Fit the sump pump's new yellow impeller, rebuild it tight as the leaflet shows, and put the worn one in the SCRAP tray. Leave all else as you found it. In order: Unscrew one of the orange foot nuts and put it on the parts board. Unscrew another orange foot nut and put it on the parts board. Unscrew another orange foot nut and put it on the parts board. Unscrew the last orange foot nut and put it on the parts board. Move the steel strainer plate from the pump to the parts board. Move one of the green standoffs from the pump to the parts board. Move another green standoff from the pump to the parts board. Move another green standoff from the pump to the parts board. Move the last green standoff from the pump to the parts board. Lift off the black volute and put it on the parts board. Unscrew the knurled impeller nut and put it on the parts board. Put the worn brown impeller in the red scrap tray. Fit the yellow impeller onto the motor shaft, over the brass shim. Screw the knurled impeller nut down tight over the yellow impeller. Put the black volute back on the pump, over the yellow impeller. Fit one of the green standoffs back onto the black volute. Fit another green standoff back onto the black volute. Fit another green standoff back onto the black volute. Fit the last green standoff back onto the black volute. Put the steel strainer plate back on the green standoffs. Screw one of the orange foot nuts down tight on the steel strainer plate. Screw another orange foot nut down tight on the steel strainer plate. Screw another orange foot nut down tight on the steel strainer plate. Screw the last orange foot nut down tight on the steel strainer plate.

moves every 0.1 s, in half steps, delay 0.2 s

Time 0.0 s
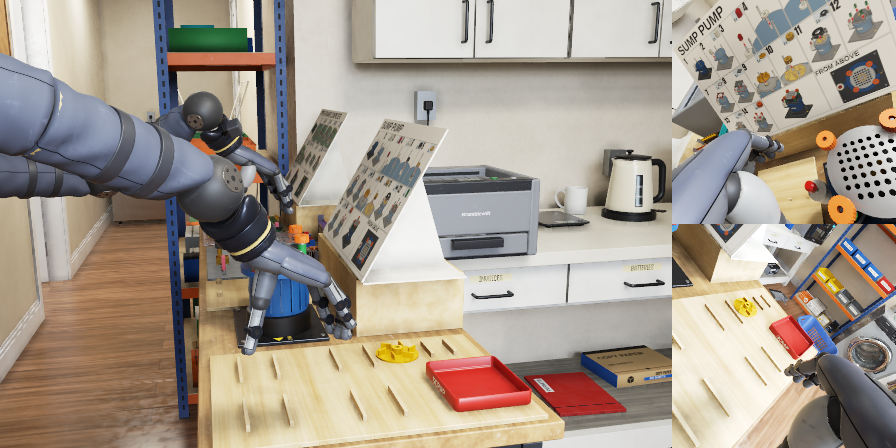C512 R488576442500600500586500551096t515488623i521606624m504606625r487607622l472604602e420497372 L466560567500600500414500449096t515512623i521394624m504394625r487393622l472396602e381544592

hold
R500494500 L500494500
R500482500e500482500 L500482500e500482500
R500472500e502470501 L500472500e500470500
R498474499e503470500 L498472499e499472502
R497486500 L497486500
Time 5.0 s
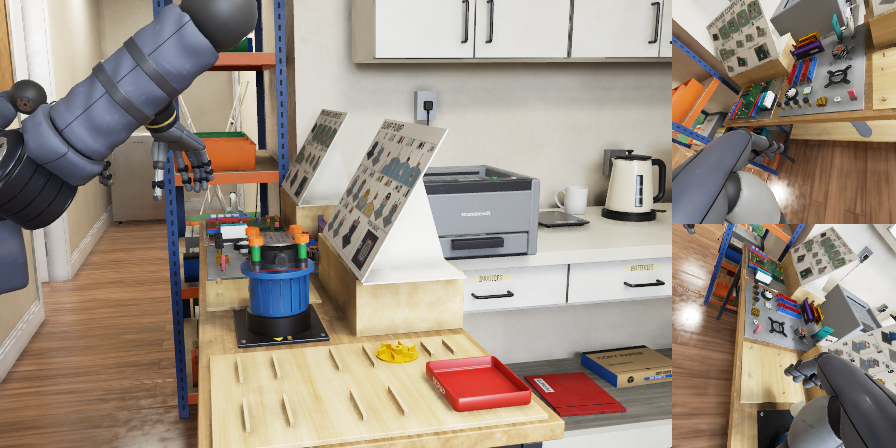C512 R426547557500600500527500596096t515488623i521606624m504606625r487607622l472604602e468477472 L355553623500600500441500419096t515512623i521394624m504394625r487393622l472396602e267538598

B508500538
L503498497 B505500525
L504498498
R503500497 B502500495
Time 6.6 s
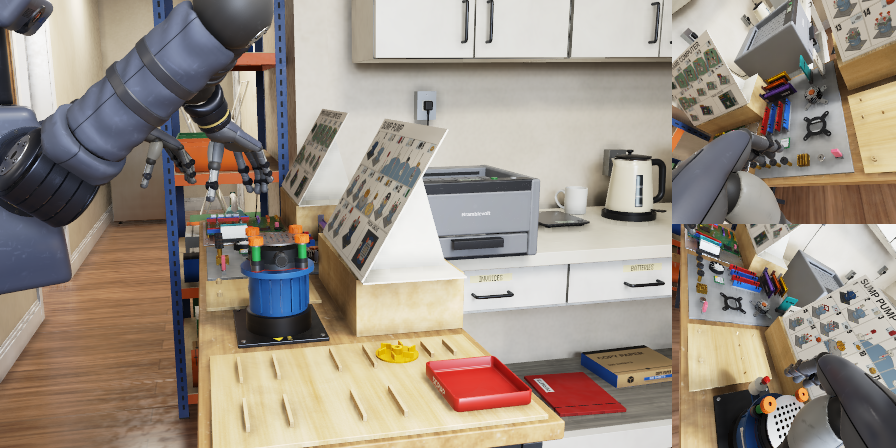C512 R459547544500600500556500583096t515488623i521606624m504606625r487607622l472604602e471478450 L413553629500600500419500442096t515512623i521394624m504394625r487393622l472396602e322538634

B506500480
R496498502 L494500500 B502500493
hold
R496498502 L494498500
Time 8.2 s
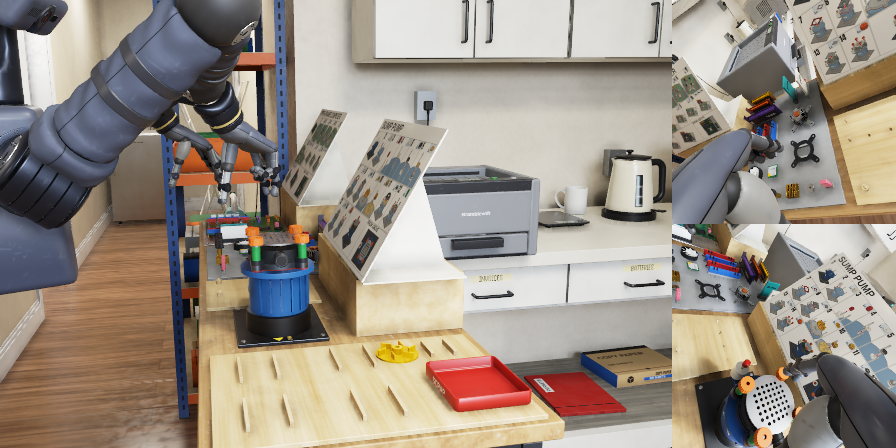C512 R463547539500600500562500579096t515488623i523606624m506606625r490540569l478538565e470477444 L423553627500600500415500448096t515512623i521394624m504394625r487393622l472396602e333538638

R506492492l500500498
R516482482r500500499l500500499
R531480461
R547486438
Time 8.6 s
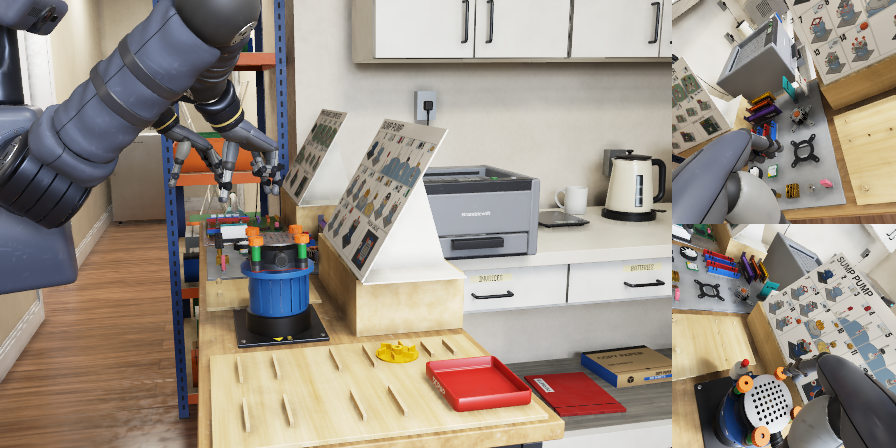C512 R465545537500600500562500579096t515488623i523606624m506606625r490540566l478539560e469478441 L423553627500600500415500448096t515512623i521394624m504394625r487393622l472396602e333538638

R547492438
R535496456
R527500468e501532462
R528502466
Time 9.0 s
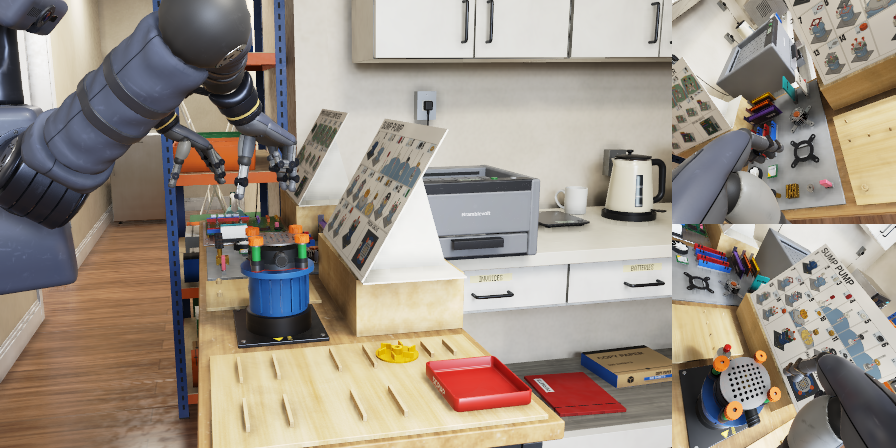C512 R474543524500600500562500579096t515488623i523606624m506606625r490540566l478539560e468485426 L423553627500600500415500448096t515512623i521394624m504394625r487393622l472396602e332538638

R547504445
R566508419
R576520404
R577530403
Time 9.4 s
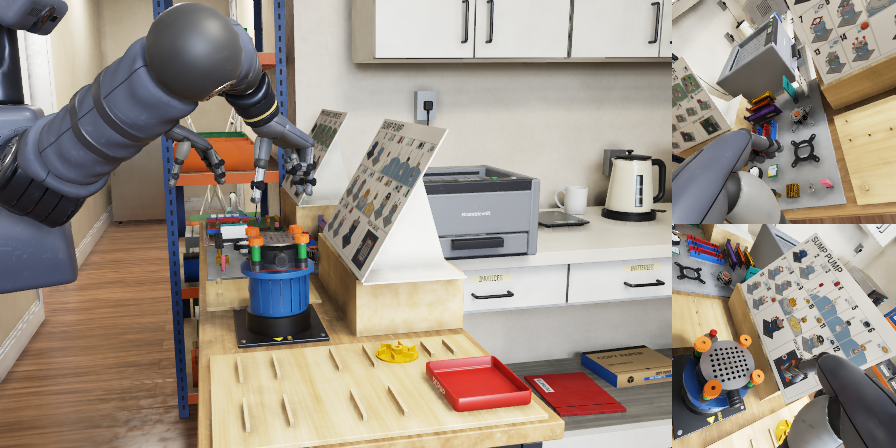C512 R484544513500600500562500579096t515488623i523606624m506606625r490540566l478539560e466497413 L423553627500600500415500448096t515512623i521394624m504394625r487393622l472396602e332538638

R575548409
R567566418
R554584433
R539596454
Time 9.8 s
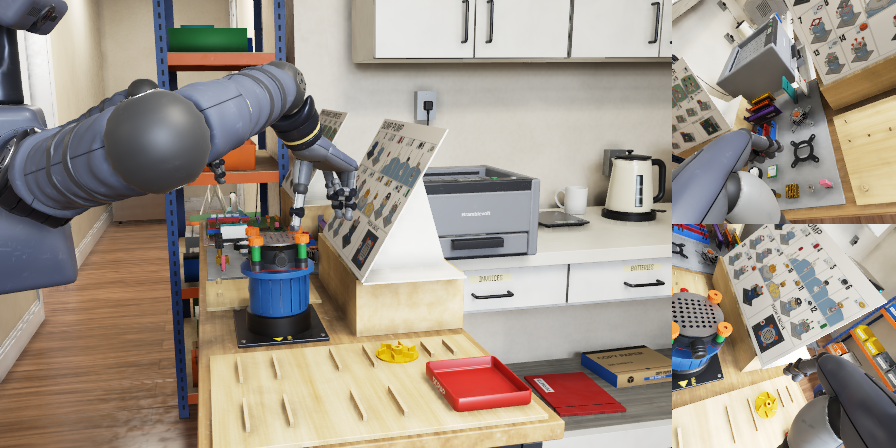C512 R500554493499600500562500579096t515488623i523606624m506606625r490540566l478539560e459518398 L423553627500600500415500448096t515512623i521394624m504394625r487393622l472396602e332538638

R522586474
R509560489
R501530498
R499510502
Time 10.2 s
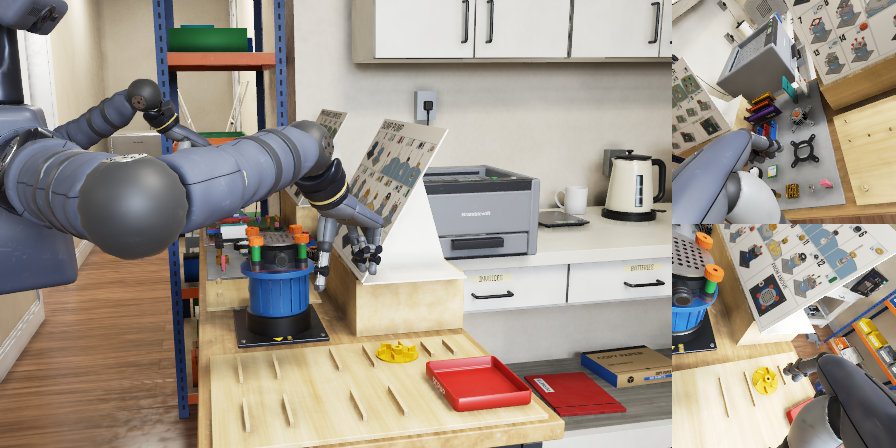C512 R505572486499600500562501579096t515488623i523606624m506606625r490540566l478539560e456528395 L423553627500600500415500448096t515512623i521394624m504394625r487393622l472396602e332538638

hold
hold
hold
hold
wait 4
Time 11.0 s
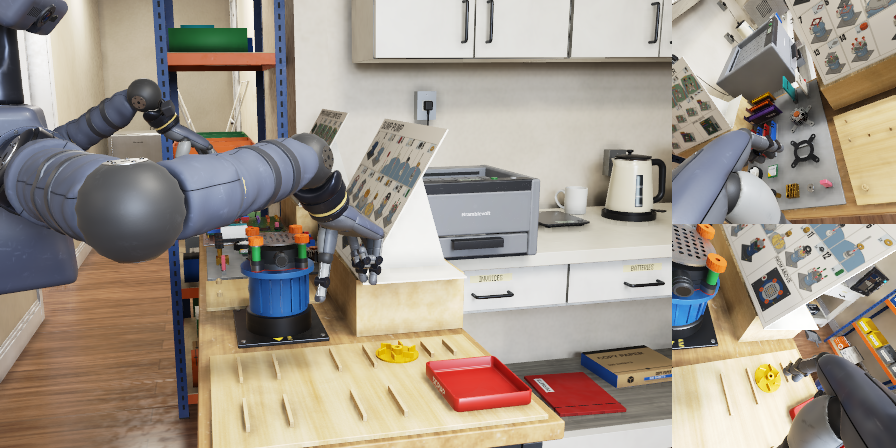C512 R505573486500600500562500579096t515488623i523606624m506606625r490540566l478539560e456528395 L423553627500600500415500448096t515512623i521394624m504394625r487393622l472396602e333538638

R500486500
R498476499
R498482499
hold
R500510500502500501500
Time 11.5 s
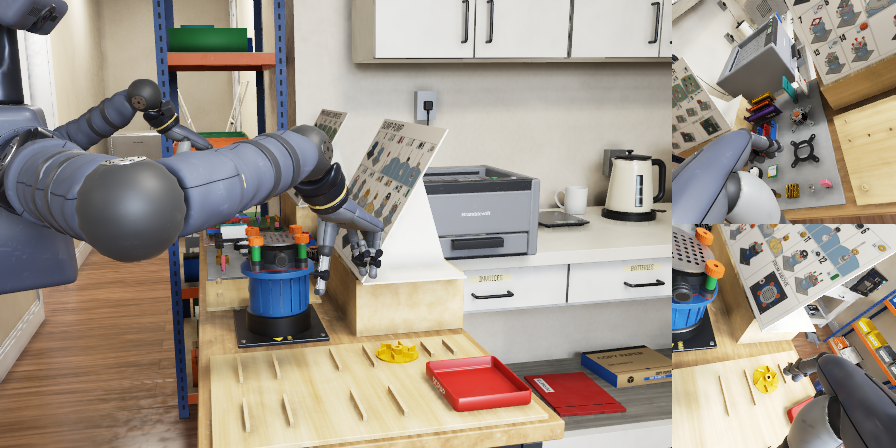C512 R505570486500600500562500579096t515488623i523606624m506606625r490540566l478539560e456527394 L423553627500600500415500448096t515512623i521394624m504394625r487393622l472396602e333538638

R500522500
R500518497
R498506499
hold
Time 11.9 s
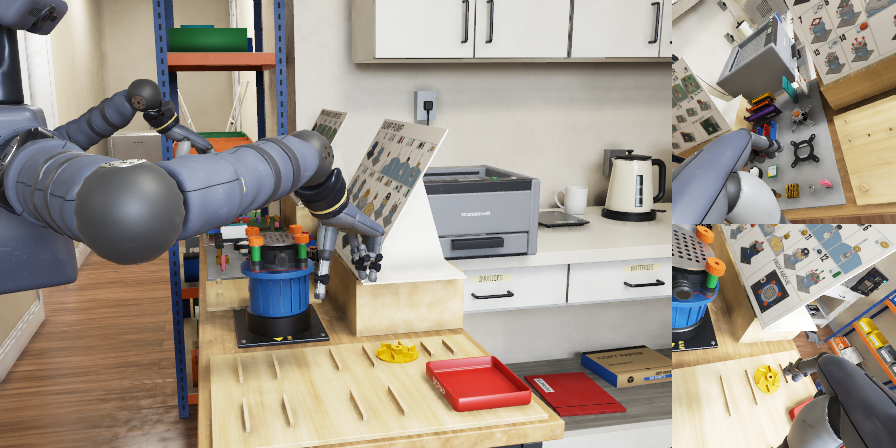C512 R505573486499600500562500579096t515488623i523606624m506606625r490540566l478539560e455528394 L423553627500600500415500448096t515512623i521394624m504394625r487393622l472396602e332538638

hold
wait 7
R500498497500502500500
R500498494500504500500
R498496493502504501500
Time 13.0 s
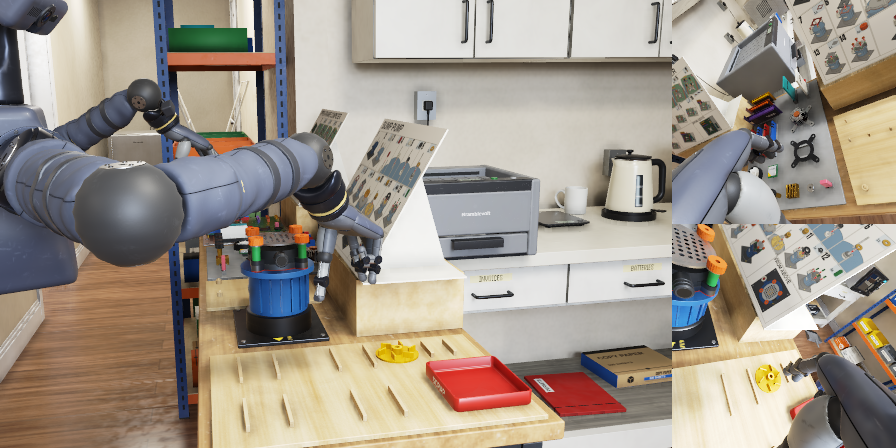C512 R505573485499600500562500578096t515488623i523606624m506606625r490540566l478539560e455529394 L423553627500600500415500448096t515512623i521394624m504394625r487393622l472396602e332538638

R497496495502506501500
R497496495500508503500
R495494493502508504500
R494494495503508505500e494524498 Le498500499
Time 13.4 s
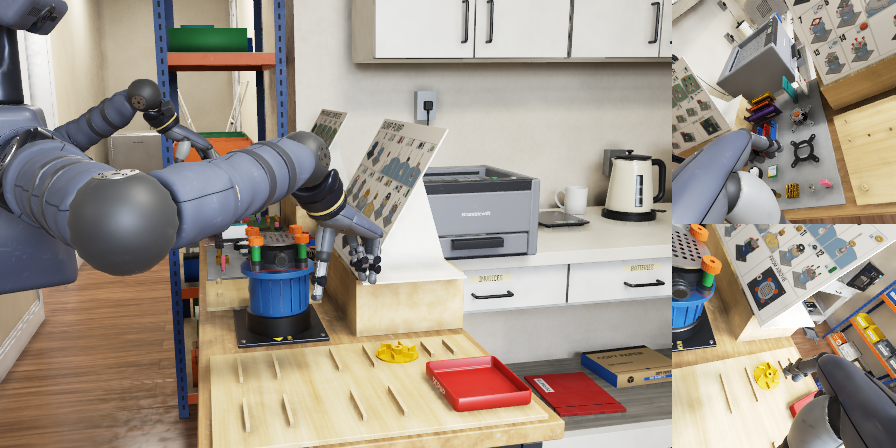C512 R504572484498600501566501575096t515488623i523606624m506606625r490540566l478539560e454530393 L423553627500600500415500448096t515512623i521394624m504394625r487393622l472396602e332538638

R493494496503508505500e496528499
R491492498503508505500e497524500
R489496501503508505500e499524502
R488496505503508505500e502528504
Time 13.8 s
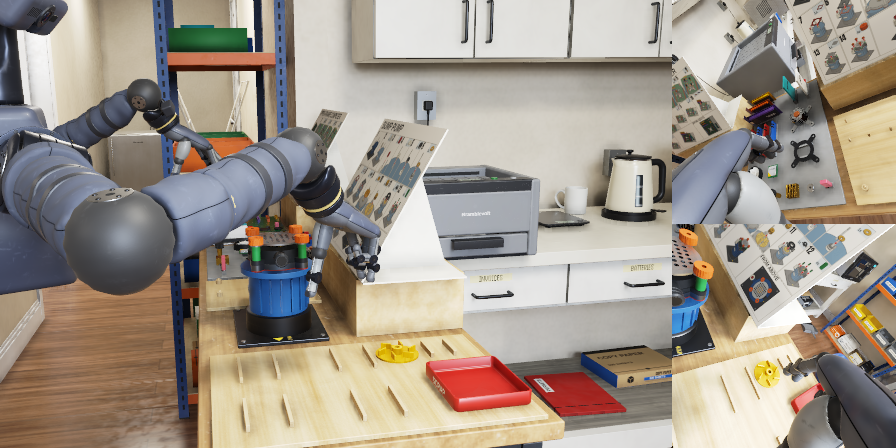C512 R503571483494600504570501571096t515488623i523606624m506606625r490540566l478539560e453536393 L423553627500600500415500448096t515512623i521394624m504394625r487393622l472396602e332538638

R487492510503508505500e508530512
R486490514503506505500e511530515
R486490517505506507500e513528516
R485488521505504507500e517526520
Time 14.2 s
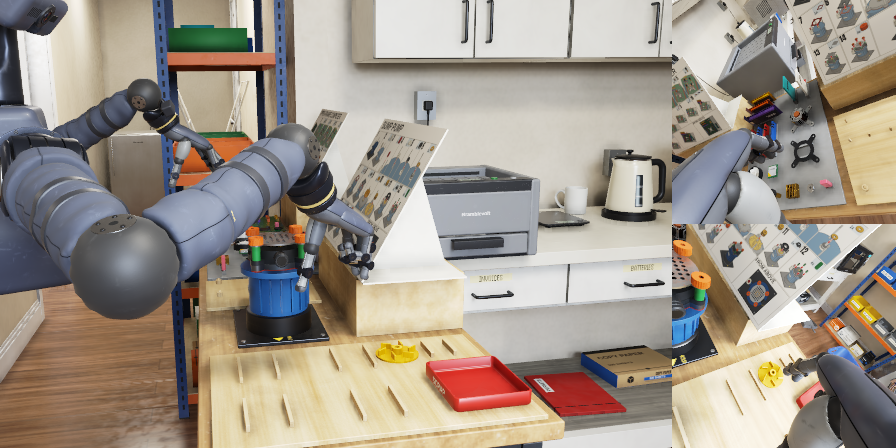C512 R499569486490599508575502567096t515488623i523606624m506606625r490540566l478539560e454542395 L423553627500600500415500448096t515512623i521394624m504394625r487393622l472396602e332538638

R482486527503502505500e522528524
R483484530502502504500e526522528
R481482531e528518529
R481480531e530516533
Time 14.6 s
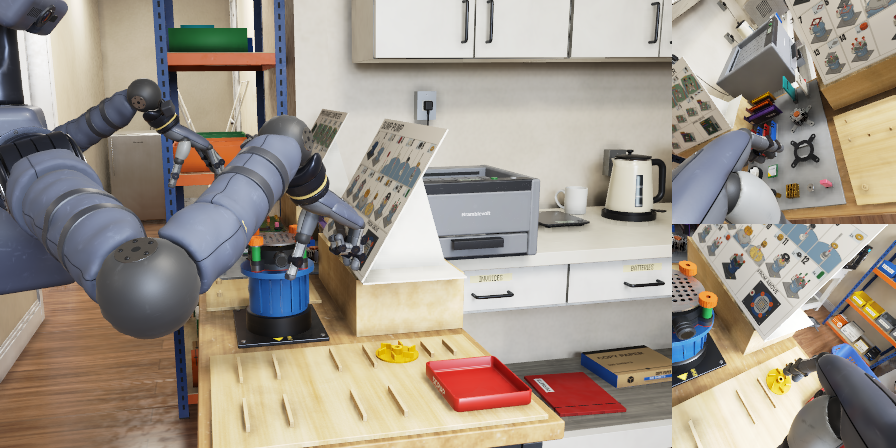C512 R496566491487599510576504565096t515488623i523606624m506606625r490540566l478539560e459548400 L423553627500600500415500448096t515512623i521394624m504394625r487393622l472396602e332538638

R480478533500498500500e531510534
R480478533e533504538
R481476531498498499500e533500536
R481474529495498496500e534494537
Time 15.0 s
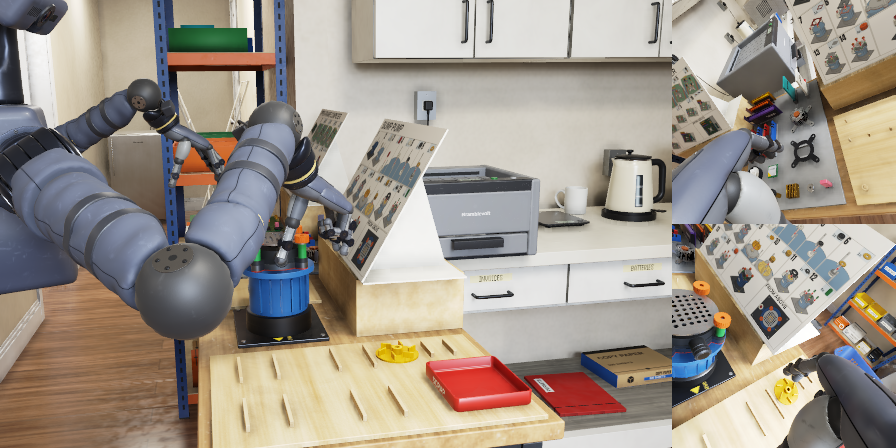C512 R492562498486599510575504565096t515488623i523606624m506606625r490540566l478539560e466550407 L423553627500600500415500448096t515512623i521394624m504394625r487393622l472396602e332538638

R482474527497498495500e531490537
R484474525497498495500e528486535
R483476523495498493500e527482533
R484478518495498493500e524482531
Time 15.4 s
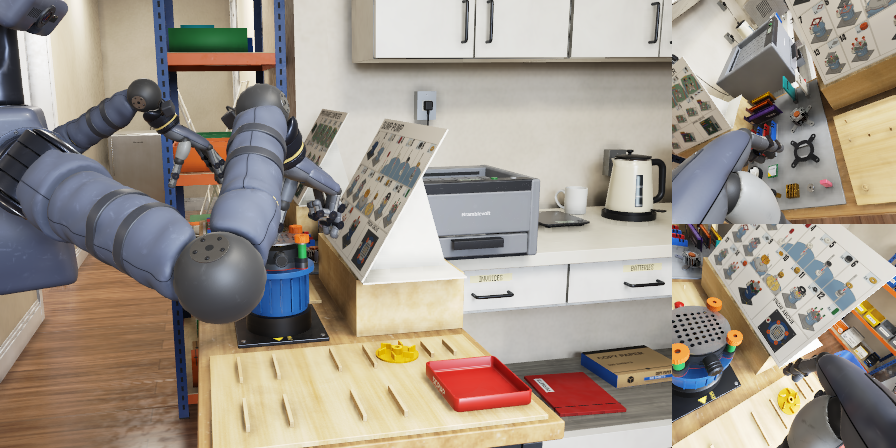C512 R488556504490599507575503566096t515488623i523606624m506606625r490540566l478539560e473548415 L423553627500600500415500448096t515512623i521394624m504394625r487393622l472396602e332538638

R487478515495498493500e521478525
R488480514495498493500e519480524
R490482512496500492500e516482521
R492484509498500493500e511484518
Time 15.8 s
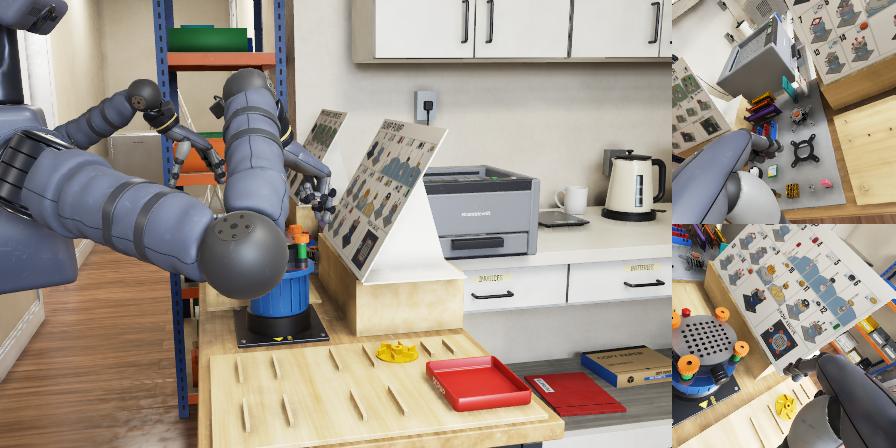C512 R485551508495600503574502567096t515488623i523606624m506606625r490540566l478539560e478544421 L423553627500600500415500448096t515512623i521394624m504394625r487393622l472396602e332538638

R495488506497500495500e510486513
R495492503e507488511
R497494503498500499500e505492507
R499496502
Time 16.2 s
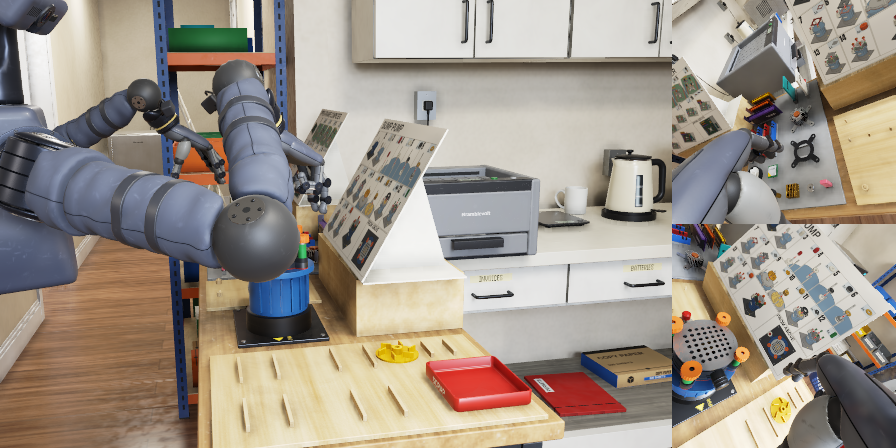C512 R484548510499600500574500567096t515488623i523606624m506606625r490540566l478539560e480541424 L423553627500600500415500448096t515512623i521394624m504394625r487393622l472396602e332538638

hold
hold
R497492503501514498500t500502501i500496501m500498500
R495484509501530498500t500510501i500486501m500489500e517476535
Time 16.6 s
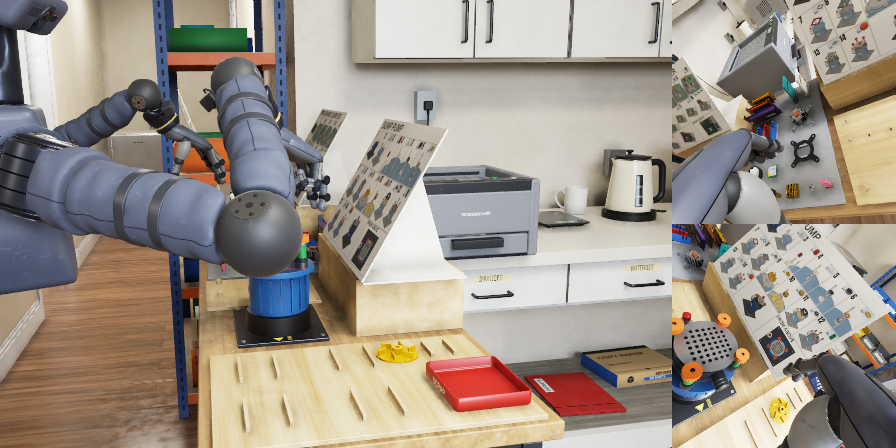C512 R484548510500600500574500567096t515488623i523606624m506606625r490540566l478539560e481540425 L423553627500600500415500448096t515512623i521394624m504394625r487393622l472396602e332538638

R486482525500542500500t500511501i500486501m500488500e528456560
R479484537500546500500t500513501i501489500m500488500e531446578
R480490536500536500500t500512500i501489500m500488500e523454569
R484496528500528500500t500512500i500489500m500488500e513458550
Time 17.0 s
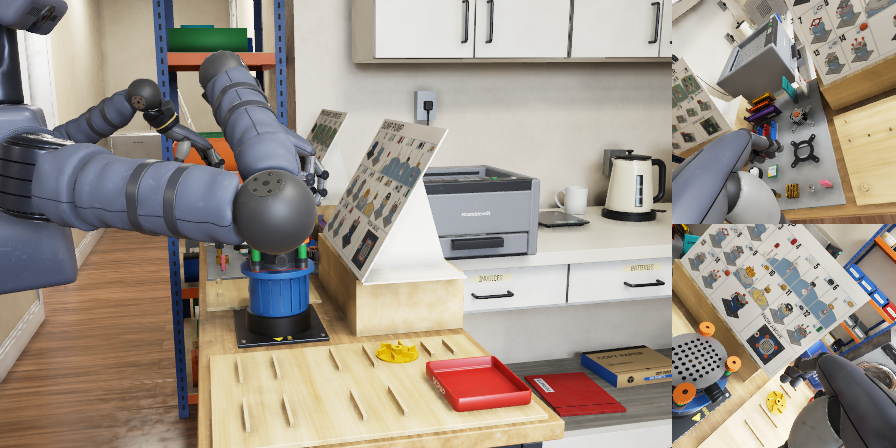C512 R481544516500600501591499540073t515502625i524589626m506592625r490540566l478539560e486532437 L423553627500600500415500448096t515512623i521394624m504394625r487393622l472396602e332538638

R480500533501532498500t500511500i500489500m500488500e507428551
R473502548501544498500t500511500i500495500m500489500e501394569
R463504568500562500500i500495500m500495500e488368607
R457506582498576499500t500502500m500496500e467364638
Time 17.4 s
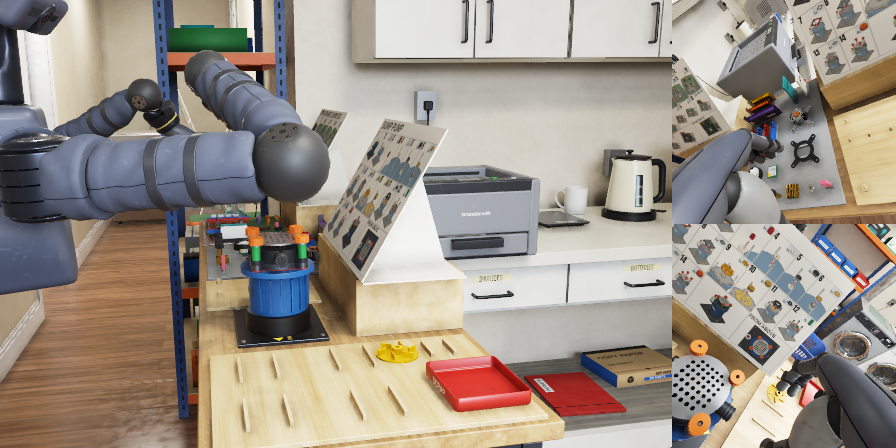C512 R476545525501600501599499512046t515516625i524577626m506577625r490540566l478539560e488517450 L423553626500600500415500448096t515512623i521394624m504394625r487393622l472396602e332538638

R452514591498588499500i500498500m500499500e445382661
R447526597500598497500t500507499i500495499m500495499r500500499l501500499e424410674
R451542589500600497500t500502500i500500499m500499500r500501500l501500500e408432661
R462556567500596497500i500501500r500500501e410458628
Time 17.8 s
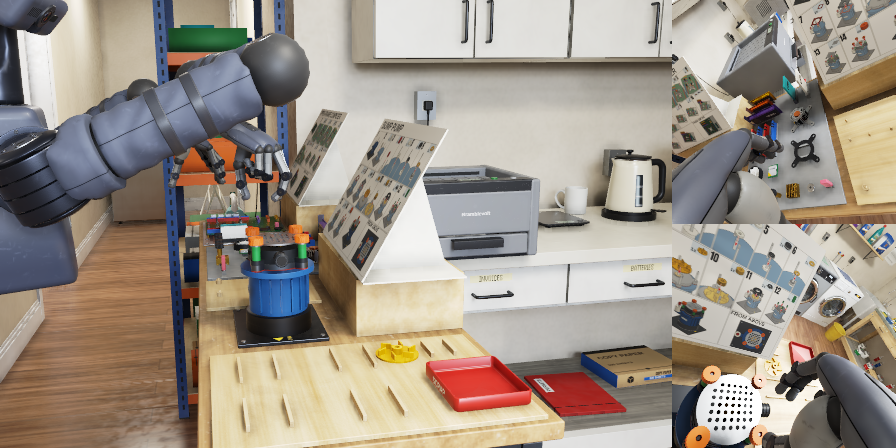C512 R465549545502600498584497446037t515521624i524572625m506573625r490540566l479539559e478491484 L423553627500600500415500448096t515512623i521394624m504394625r487393622l472396602e332538638

R478550542500578497500r500500501e436484585
R493532518500554500500m500501500e474506543
R500516503502532501500
hold
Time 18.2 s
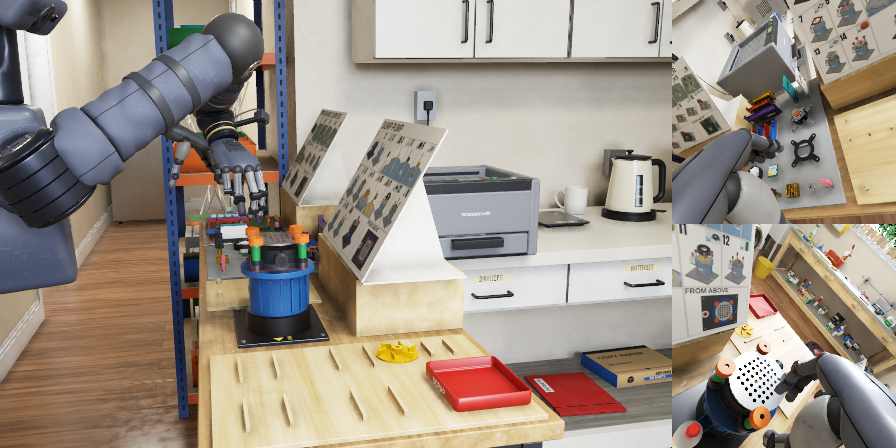C512 R462558553503600496545495411040t515519625i524574625m506574625r490540566l479539560e464486505 L423553627500600500415500448096t515512623i521394624m504394625r487393622l472396602e332538638

hold
R498500499
hold
hold
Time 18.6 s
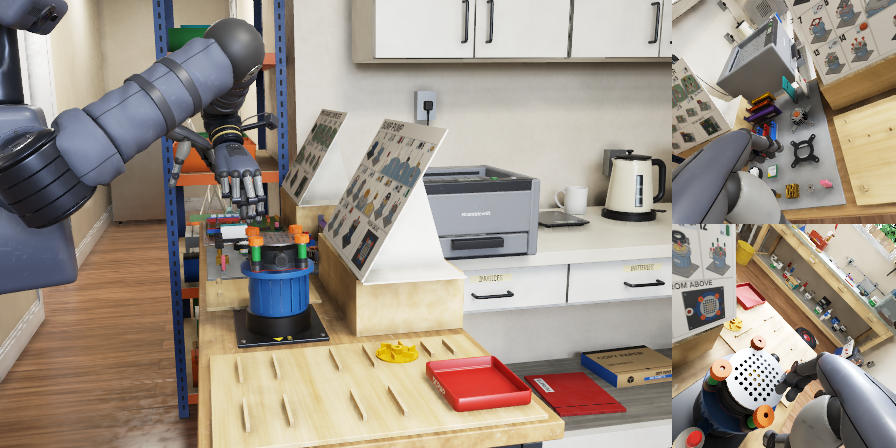C512 R461559553502600496543496410040t515519625i524574625m506574625r490540566l479539560e464487505 L423553627500600500415500448096t515512623i521394624m504394625r487393622l472396602e332538638

hold
hold
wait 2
R504516501t500504500i500498500m500499500
R507532504t501512498i499494499m500495499r500500498l500501498
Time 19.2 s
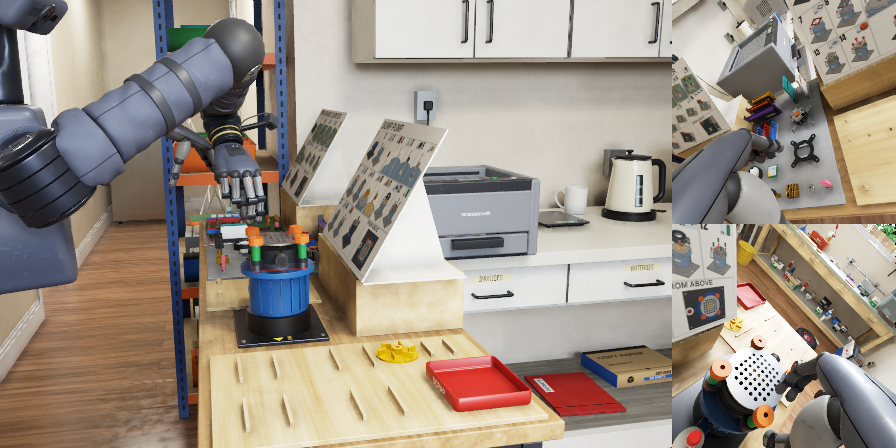C512 R461559553502600496543496410040t515519625i524574625m506574625r490540566l479539560e464487505 L423553627500600500415500448096t515512623i521394624m504394625r487393622l472396602e332538638

R506534505t500505499i500498500m500498500r500500499l500500499
R503526503t500497500l500500501e498508509
R500512500r500500501l500500501
hold
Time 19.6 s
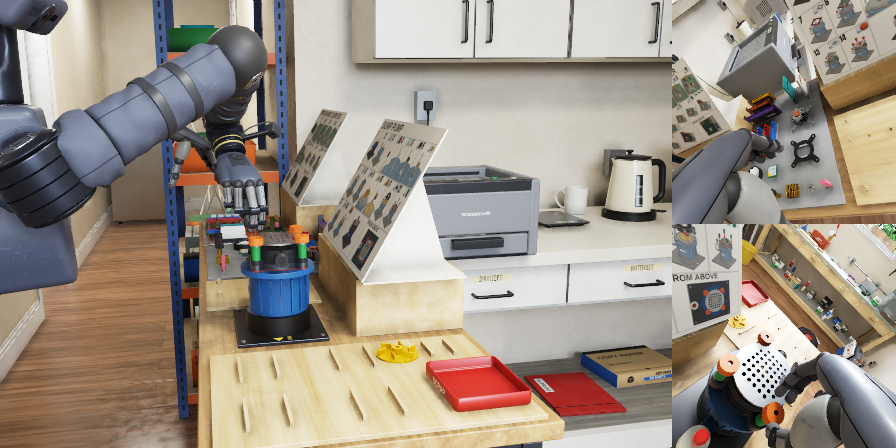C512 R463565554502600496543496410029t516527624i523571625m506571625r490540565l479539559e465490507 L423553627500600500415500448096t515512623i521394624m504394625r487393622l472396602e332538638

R500504500i500501500
Rm500501500
Rt500504500i500496500m500497500
R500500500t500505500m500496500
R500496500
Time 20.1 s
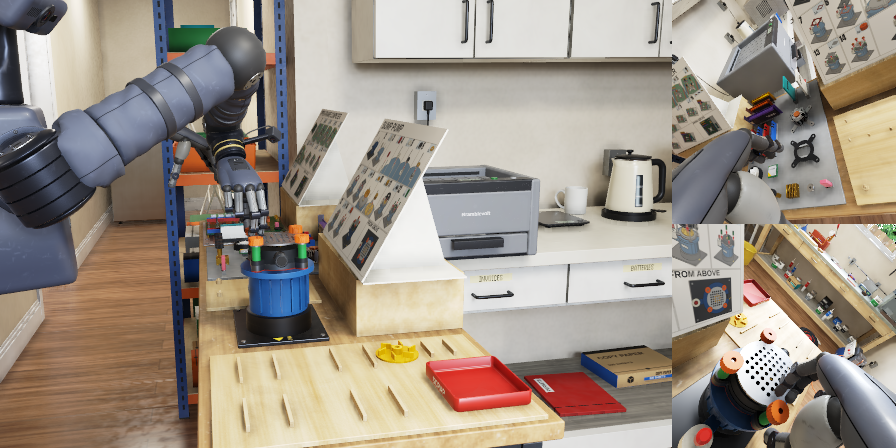C512 R463565554503600496543496410035t515521624i524572625m506572625r490540566l479539560e465490507 L423553627500600500415500448096t515512623i521394624m504394625r487393622l472396602e332538638

Rt500504500i500495500m500496500
Rt500504500i500495500m500496500e505504497
R500498500500496500500i500495500m500496500
R501498498500492500500t499504500i500495500m500496500e510508495
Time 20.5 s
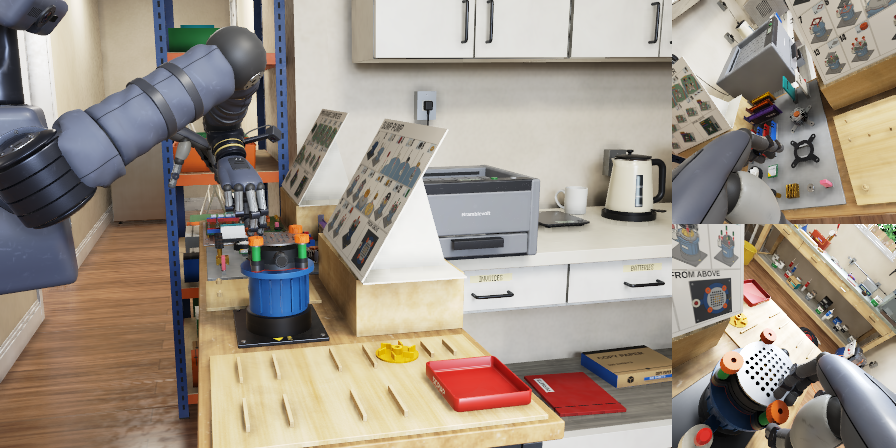C512 R463565554502600496543496410024t516527624i524566625m506567625r490540566l479539560e465490507 L423553627500600500415500448096t515512623i521394624m504394625r487393622l472396602e332538638

R500498500500474500500t499499500i499500500m500496500e505496491
R500500500500452500500t500503499i499498499m500499500
R498500499500424500500t500508498i499496499m500499499r500500498l500500498e502472473
R500500500500400500500t500510498i500495499m500498499r500500497
